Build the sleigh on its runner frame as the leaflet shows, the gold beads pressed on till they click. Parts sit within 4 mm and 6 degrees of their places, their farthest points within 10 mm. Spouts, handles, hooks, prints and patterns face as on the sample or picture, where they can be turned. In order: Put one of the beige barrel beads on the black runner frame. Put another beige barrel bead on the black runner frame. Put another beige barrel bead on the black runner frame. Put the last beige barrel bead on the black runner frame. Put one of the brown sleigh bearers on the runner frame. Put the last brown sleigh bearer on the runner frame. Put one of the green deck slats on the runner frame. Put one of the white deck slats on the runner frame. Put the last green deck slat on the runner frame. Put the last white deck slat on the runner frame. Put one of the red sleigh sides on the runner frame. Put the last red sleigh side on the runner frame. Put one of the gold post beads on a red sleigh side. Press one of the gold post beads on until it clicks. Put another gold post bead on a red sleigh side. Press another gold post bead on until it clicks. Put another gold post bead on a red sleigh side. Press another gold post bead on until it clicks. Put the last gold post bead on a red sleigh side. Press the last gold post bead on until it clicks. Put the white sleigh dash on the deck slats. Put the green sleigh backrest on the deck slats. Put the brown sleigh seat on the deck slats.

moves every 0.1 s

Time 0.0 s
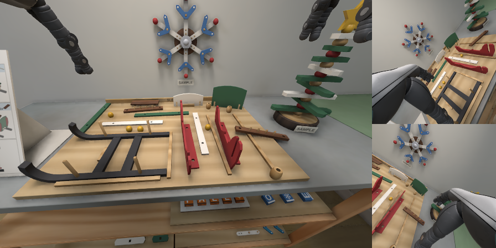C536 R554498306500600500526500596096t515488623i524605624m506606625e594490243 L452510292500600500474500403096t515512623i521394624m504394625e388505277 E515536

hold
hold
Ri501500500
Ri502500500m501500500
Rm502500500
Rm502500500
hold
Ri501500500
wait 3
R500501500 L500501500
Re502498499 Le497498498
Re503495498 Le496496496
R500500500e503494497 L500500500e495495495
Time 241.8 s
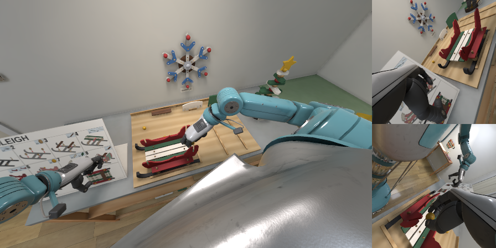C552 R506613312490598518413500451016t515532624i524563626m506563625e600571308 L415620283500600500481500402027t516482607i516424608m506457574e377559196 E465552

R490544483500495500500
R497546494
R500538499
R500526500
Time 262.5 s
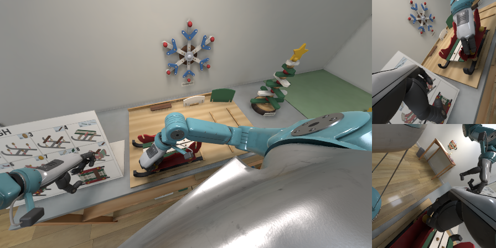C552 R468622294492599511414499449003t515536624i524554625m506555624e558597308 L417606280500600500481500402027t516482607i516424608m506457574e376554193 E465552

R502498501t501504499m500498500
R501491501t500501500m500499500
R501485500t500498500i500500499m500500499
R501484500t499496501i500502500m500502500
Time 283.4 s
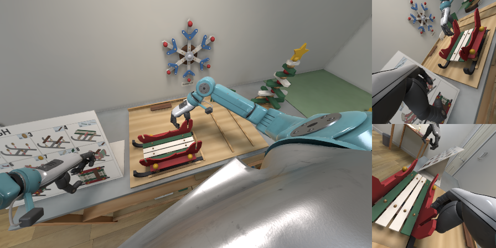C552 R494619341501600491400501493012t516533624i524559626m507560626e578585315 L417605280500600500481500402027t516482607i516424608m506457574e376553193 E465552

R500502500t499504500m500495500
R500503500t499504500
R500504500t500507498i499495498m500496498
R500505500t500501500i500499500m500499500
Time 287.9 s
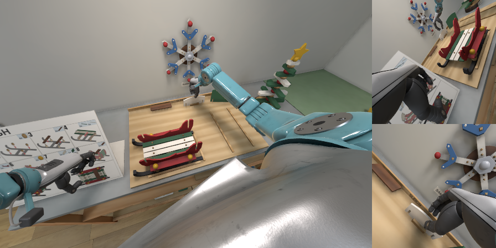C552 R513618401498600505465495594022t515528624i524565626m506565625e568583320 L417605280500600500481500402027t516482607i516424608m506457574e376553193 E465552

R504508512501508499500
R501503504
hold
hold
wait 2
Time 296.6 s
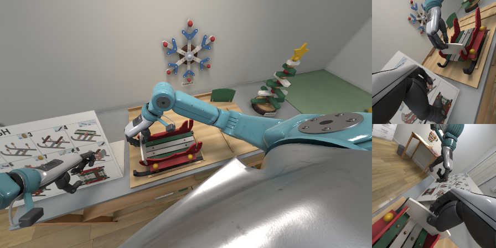C552 R456606310493600498405493470001t516540622i523556624m506556625e546589318 L417605280500600500481500402027t516482607i516424608m506457574e376553193 E465552

hold
R500500500
hold
R500499500
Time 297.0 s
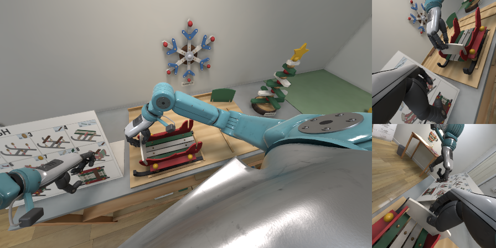C552 R456606310493600498405493470001t516540622i523556624m506555625e546589318 L417605280500600500481500402027t516482607i516424608m506457574e376553193 E465552

R500497500499500500500
R500495500498500500500
R500495500497500500500
R500496500
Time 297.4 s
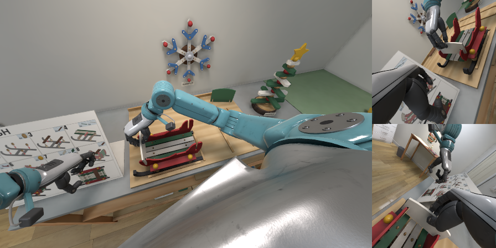C552 R456605310493600496405492470001t516540622i523556624m506556625e546589319 L417605280500600500481500402027t516482607i516424608m506457574e376553193 E465552

hold
hold
hold
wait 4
R501500501500500501500
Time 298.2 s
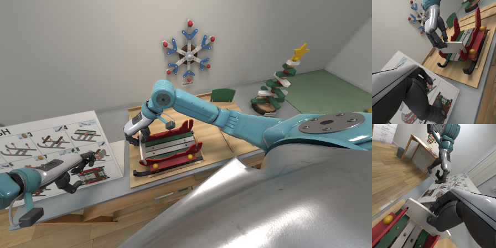C552 R456604310493600495405492470001t516540622i523556624m506556625e546589319 L417605280500600500481500402027t516482607i516424608m506457574e376553193 E465552

R502499502
R502501502499500501500
R501503501
R500505501
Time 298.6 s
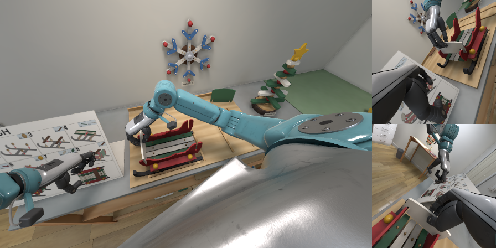C552 R456605311491599494405490470001t516540622i523556624m506556625e547589318 L417605280500600500481500402027t516482607i516424608m506457574e376553193 E465552

R500506500
R500506500
R500506500
R500506501
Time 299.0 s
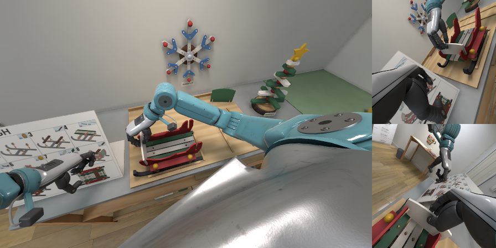C552 R456607311491599494405490470001t516540622i523556625m506555624e548590318 L417605280500600500481500402027t516482607i516424608m506457574e376553193 E465552

R500500500
hold
hold
hold
hold
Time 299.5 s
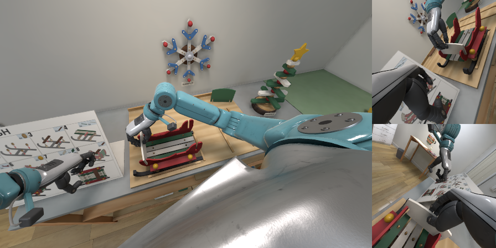C552 R456606311491599494405490470001t516540622i523556625m506556625e547590318 L417605280500600500481500402027t516482607i516424608m506457574e376553193 E465552

hold
R501498501499500499500
R501496501498500499500
R500495501497500499500
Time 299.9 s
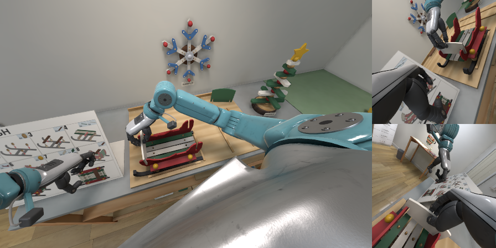C552 R457605311492599492405491470001t516540622i523556625m506556625e547589318 L417605280500600500481500402027t516482607i516424608m506457574e376553193 E465552

R500495501497500499500
hold
hold
hold
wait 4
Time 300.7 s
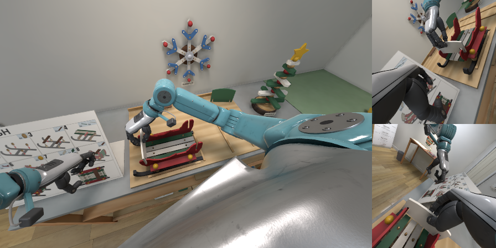C552 R457604311493599490405491471001t516540622i523556625m506556625e547589319 L417605280500600500481500402027t516482607i516424608m506457574e376553193 E465552

R499499500501500499500
R497499499501499498500
R497501499501499498500
R498503499
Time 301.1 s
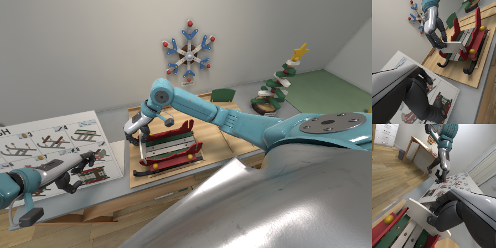C552 R456605311495600492405493470001t516540622i523556625m506556625e545588319 L417605280500600500481500402027t516482607i516424608m506457574e376553193 E465552

R499505500
R500506500
R500506500
R500506500
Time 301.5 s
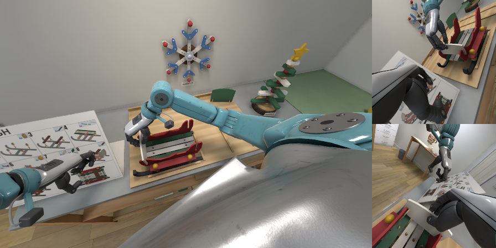C552 R456607311495600492405493470001t516540622i523556625m506555624e545589319 L417605280500600500481500402027t516482607i516424608m506457574e376553193 E465552

R500507501
R500500500
R500499500
hold
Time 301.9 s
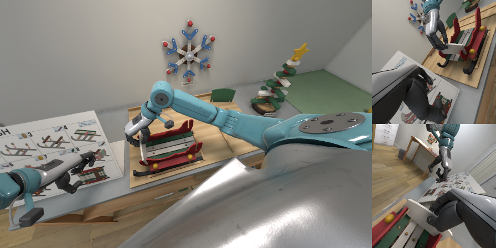C552 R456607311495600492405493470001t516540622i523556625m506556625e545589319 L417605280500600500481500402027t516482607i516424608m506457574e376553193 E465552

hold
hold
hold
R500499500
R500498500
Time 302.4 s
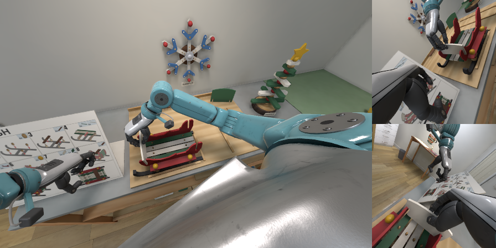C552 R456607311495600492405493470001t516540622i523556625m506556625e545589319 L417605280500600500481500402027t516482607i516424608m506457574e376553193 E465552

R501497500
R502498498500500502500
R502500497500501503500
R502500497500501503500
